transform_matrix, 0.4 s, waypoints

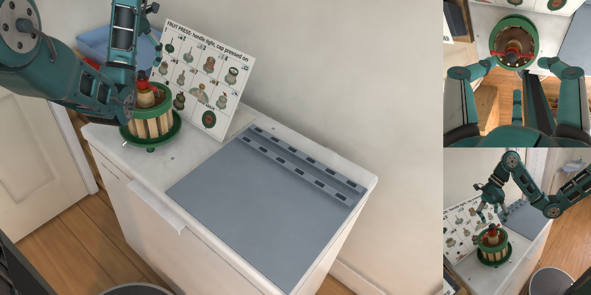R 393 355 301, 2 4 -100, -21 -98 -5, 82, tips 0 -50 153, 43 25 153, -43 25 153. Base. Camera 88 -459 789, 42 57 -71, 81 -59 1
matrix: 0.978 -0.207 0.022 0.393 -0.208 -0.977 0.045 0.355 0.012 -0.048 -0.999 0.301; gripper: 0.082; thumb: 0.000 -0.050 0.153; index: 0.043 0.025 0.153; middle: -0.043 0.025 0.153
base: 0.000 0.000 0.000

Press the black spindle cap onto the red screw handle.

matrix: 0.972 -0.225 0.067 0.369 -0.232 -0.964 0.130 0.300 0.035 -0.142 -0.989 0.324; gripper: 0.089; thumb: 0.000 -0.053 0.152; index: 0.046 0.026 0.153; middle: -0.046 0.027 0.153
base: 0.000 0.000 -0.001
